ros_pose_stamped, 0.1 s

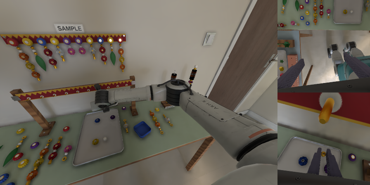R 665 -37 78, 65 0 -76, 0 -100 0, 16. L 260 267 378, 0 0 -100, 0 -100 0, 128. Head -26 33. Camera 150 -38 510, 75 -36 -55, -43 -90 0
right_pose: {position: {x: 0.6646, y: -0.0374, z: 0.0776}, orientation: {x: 0.939, y: 0.000, z: 0.344, w: 0.001}}
right_gripper: {position: 0.0164}
left_pose: {position: {x: 0.2602, y: 0.2673, z: 0.3777}, orientation: {x: 1.000, y: 0.000, z: 0.000, w: 0.000}}
left_gripper: {position: 0.1280}
head: {pan: -0.446, tilt: 0.583}

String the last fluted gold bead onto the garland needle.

right_pose: {position: {x: 0.6337, y: -0.0658, z: 0.1094}, orientation: {x: 0.940, y: -0.012, z: 0.341, w: 0.004}}
right_gripper: {position: 0.0136}
left_pose: {position: {x: 0.2602, y: 0.2671, z: 0.3778}, orientation: {x: 1.000, y: 0.001, z: 0.000, w: 0.000}}
head: {pan: -0.443, tilt: 0.583}
